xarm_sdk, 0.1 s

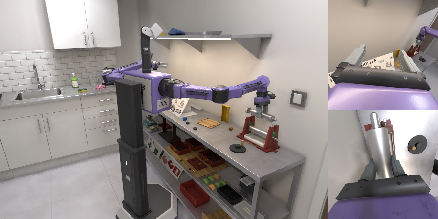R 468 -647 197, -5 -17 -98, -96 26 0, 44. L 463 249 435, 65 -76 -7, -76 -64 -7, 94. Base. Camera -835 -1153 691, 63 70 -33, 74 -68 -2
right.set_servo_cartesian([467.7, -646.7, 196.5, 180.0, -10.1, -105.2])
right.set_gripper_position(394)
left.set_servo_cartesian([462.8, 248.6, 435.4, -137.0, -84.4, -92.7])
left.set_gripper_position(850)
base.move(0.0, 0.0, 0.0)

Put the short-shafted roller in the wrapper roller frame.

right.set_servo_cartesian([466.9, -646.4, 178.0, 180.2, -10.1, -105.5])
right.set_gripper_position(301)
left.set_servo_cartesian([462.1, 249.7, 435.4, -136.6, -84.5, -93.2])
